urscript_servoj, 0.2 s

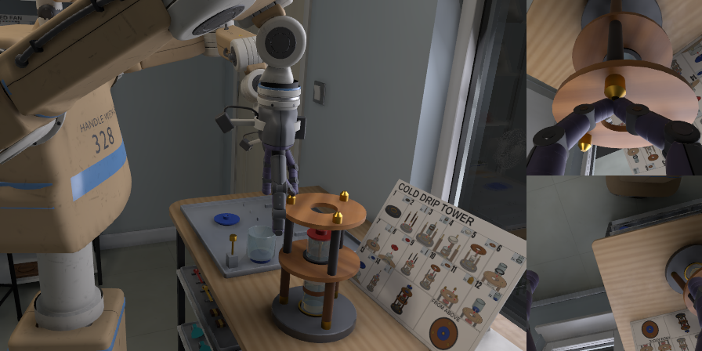R joints 125 22 -103 103 -83 31 79, 367 -184 409, 0 0 -100, 0 100 0, 126, tips 0 -74 146, 0 74 147. L joints 105 29 -102 108 -64 -7 51, 456 139 312, 35 -23 -91, 48 88 -4, 0, tips 0 6 146, 0 -6 146. Torso joints 663. Base. Camera 274 -857 687, 11 94 -33, 99 -10 5
servoj([2.1808, 0.3844, -1.7991, 1.7994, -1.4562, 0.5483, 1.3819]) # right
rq_move(0) # right
set_thumb([0.000, -0.074, 0.146]) # right
set_index([0.000, 0.074, 0.147]) # right
servoj([1.8253, 0.5003, -1.7798, 1.8840, -1.1221, -0.1276, 0.8922]) # left
rq_move(255) # left
set_thumb([0.000, 0.006, 0.146]) # left
set_index([0.000, -0.006, 0.146]) # left
set_torso([0.663])
set_base([0.000, 0.000, 0.0000])

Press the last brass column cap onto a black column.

servoj([2.1833, 0.3878, -1.7945, 1.8098, -1.4567, 0.5485, 1.3899]) # right
servoj([1.8244, 0.5017, -1.7804, 1.8932, -1.1248, -0.1305, 0.8980]) # left
set_thumb([0.000, 0.001, 0.144]) # left
set_index([0.000, 0.002, 0.143]) # left
